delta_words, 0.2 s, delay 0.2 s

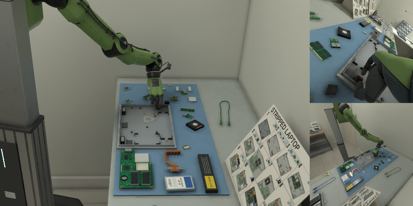R 49 955 1646, 2 100 1, 14 1 -99, 10, tips 18 29 108, 18 63 108, 6 44 66, -10 42 58. Base. Camera 978, 2 49 87, 100 -4 0

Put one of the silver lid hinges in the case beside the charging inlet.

R right 1 up 3 tipaway 0 close 1t500501499i500501499m500500508r500498507 B500500500
